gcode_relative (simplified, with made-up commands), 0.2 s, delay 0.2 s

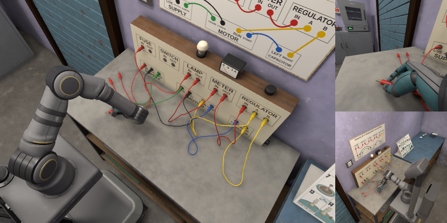R 406 88 823, -46 48 -75, 73 68 -1, 1, tips 14 30 103, 13 50 104, 6 37 53. Base. Camera 144 -451 1739, 39 32 -86, 62 -78 0

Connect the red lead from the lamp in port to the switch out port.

G91 G1 X15.0 Y-11.5 Z24.9 A-0.4 B-0.2 C-11.9 S0.0
M100 (thumb) -0.3 1.4 0.1
M100 (index) -0.5 -1.6 0.1
